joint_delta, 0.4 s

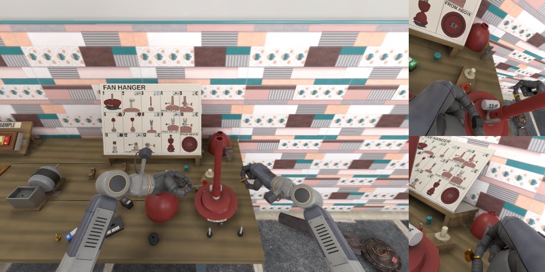R joints 54 31 -62 85 70 -40 -25, 598 -146 821, 33 50 -80, 83 26 50, 0, tips 17 39 105, 19 50 107, 7 45 62, -10 42 56, -22 41 51. L joints 37 29 -44 97 61 -74 51, 505 41 886, -18 -89 -42, -93 1 37, 5, tips 18 -32 107, 18 -60 108, 6 -45 63, -10 -43 56, -22 -41 51. Torso joints 501. Base. Head 0 36. Camera 121 -1 1378, 81 0 -59, 0 -100 0

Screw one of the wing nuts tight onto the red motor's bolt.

R518359586459830465282500t503514493i503487491m500499500r500500500l500500500 L453514474423482569493495t501484491i504517488m500500500r500500500l500500500 B500500500
